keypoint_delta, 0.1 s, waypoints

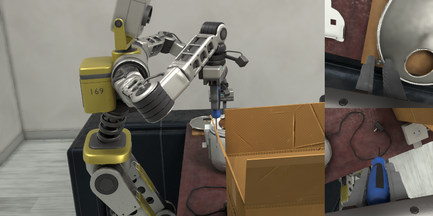R 126 454 1302, 0 100 0, -27 0 -96, 24. L 225 776 2058, 0 100 0, -100 0 5, 14. Base. Camera 817, -2 33 94, 100 7 0

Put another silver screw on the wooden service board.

R500499501493500476506500522 L500499500504500500495500500 B500500500
